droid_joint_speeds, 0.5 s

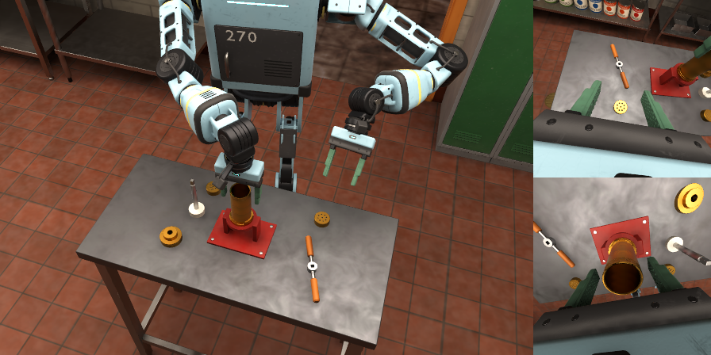R joints 86 -9 -64 40 -120 97 53, 570 20 182, 0 0 -100, -15 -99 0, 80. L joints 50 65 -51 126 39 -57 -136, 486 271 197, 71 -22 -67, -29 -96 1, 66. Torso joints 509. Base. Camera 1328 171 1140, -65 -7 -76, -13 99 1

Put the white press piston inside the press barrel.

[-0.03, 0.41, 0.01, 0.93, -0.09, 0.14, 0.00, 0.28, 0.00, 0.00, 0.00, 0.00, 0.00, 0.00, 0.00, 0.40, -0.001, 0.000, 0.000, 0.000]
